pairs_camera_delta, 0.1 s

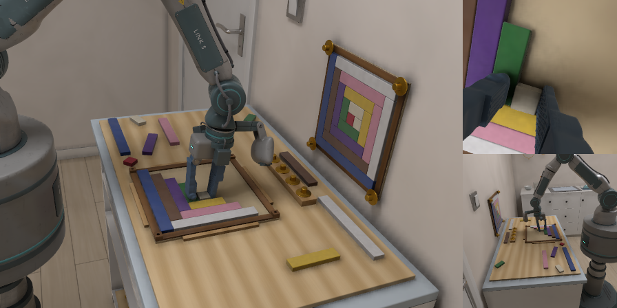R -53 91 1088, -17 88 44, 91 -2 40, 34. Base. Camera 1446, 6 -87 -49

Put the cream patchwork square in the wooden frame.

position x=+4 y=-5 z=-1 rotation rx=-0.1 ry=-0.1 rz=+0.0 | base forward=+0 left=+0 turn_left=+0.0
